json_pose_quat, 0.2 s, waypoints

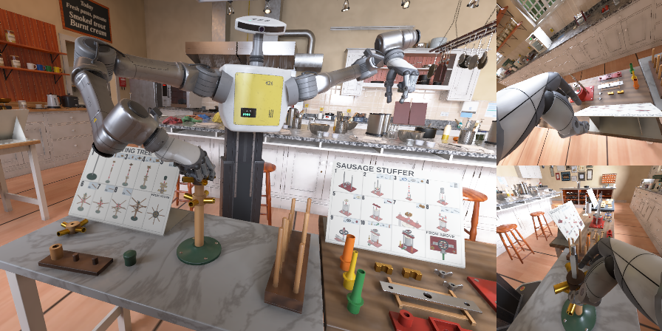R 485 -276 255, -50 28 -82, 48 88 1, 36, tips 13 14 134, 16 86 135, 7 48 74, -11 45 67. L 427 421 504, 0 0 -100, -100 0 0, 24, tips 14 -23 134, 17 -78 135, 7 -47 80, -11 -43 71. Base. Camera 1129 -313 471, -93 26 -27, 26 97 6
{"right": {"position": [0.485, -0.276, 0.255], "rotation": [0.292, -0.233, -0.924, -0.079], "gripper": 0.036, "thumb": [0.013, 0.014, 0.134], "index": [0.016, 0.086, 0.135], "middle": [0.007, 0.048, 0.074], "ring": [-0.011, 0.045, 0.067]}, "left": {"position": [0.427, 0.421, 0.504], "rotation": [0.001, 0.707, -0.707, -0.001], "gripper": 0.024, "thumb": [0.014, -0.023, 0.134], "index": [0.017, -0.078, 0.135], "middle": [0.007, -0.047, 0.080], "ring": [-0.011, -0.043, 0.071]}, "base": [0.000, 0.000, 0.000]}

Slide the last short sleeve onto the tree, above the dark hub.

{"right": {"position": [0.486, -0.276, 0.255], "gripper": 0.035, "thumb": [0.012, 0.015, 0.134], "middle": [0.007, 0.047, 0.079], "ring": [-0.011, 0.044, 0.070]}, "left": {"index": [0.016, -0.079, 0.135], "middle": [0.007, -0.047, 0.081]}}
